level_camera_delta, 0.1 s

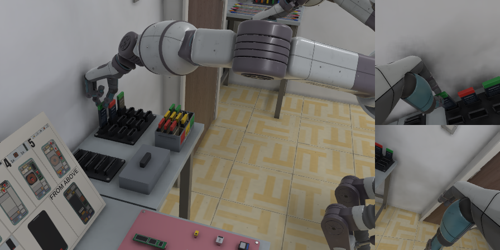R 297 498 1384, 0 100 0, -83 0 55, 119, tips 21 -14 152, 30 130 154, 6 130 155. L -267 616 1110, -10 100 2, 98 10 -17, 0, tips 22 -44 153, 24 -69 155, 9 -54 84. Base. Camera 738, 2 53 85, 100 -4 0

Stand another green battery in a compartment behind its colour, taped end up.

R500500500 L504453500t501494498i501506498m500500496 B500500500
